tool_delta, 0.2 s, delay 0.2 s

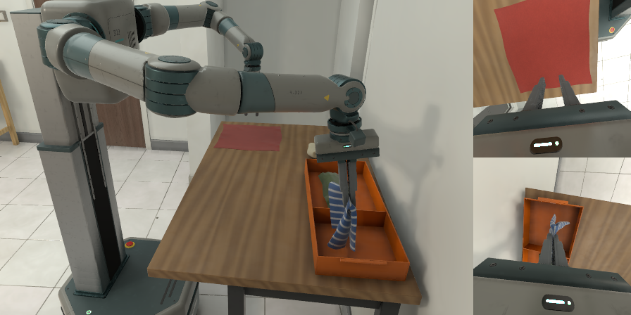R 258 475 717, 17 98 -2, -98 17 11, 3. L 62 544 1513, -1 100 -5, -99 0 14, 36. Base. Camera 625, 0 45 89, 100 1 0

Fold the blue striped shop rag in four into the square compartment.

R499540449492500500497 L500500500 B500500500
